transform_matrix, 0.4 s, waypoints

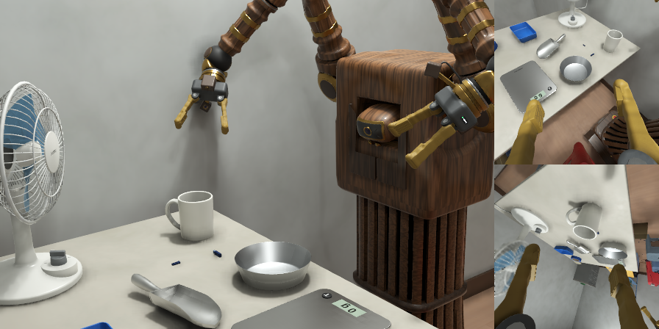R 478 -249 228, 56 49 -67, -73 67 -12, 100. L 371 304 270, 59 -53 -60, -49 -83 25, 100. Camera 1210 1069 567, -52 -80 -28, -83 56 -4
right matrix: -0.387 -0.732 0.560 0.478 -0.555 0.670 0.493 -0.249 -0.736 -0.120 -0.666 0.228; gripper: 0.100
left matrix: 0.638 -0.490 0.594 0.371 -0.144 -0.834 -0.533 0.304 0.756 0.255 -0.602 0.270; gripper: 0.100

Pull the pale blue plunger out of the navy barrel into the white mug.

right matrix: -0.562 -0.609 0.560 0.474 -0.366 0.790 0.492 -0.237 -0.742 0.071 -0.667 0.225; gripper: 0.079
left matrix: 0.611 -0.165 0.774 0.440 0.268 -0.877 -0.399 0.311 0.745 0.452 -0.491 0.249; gripper: 0.073
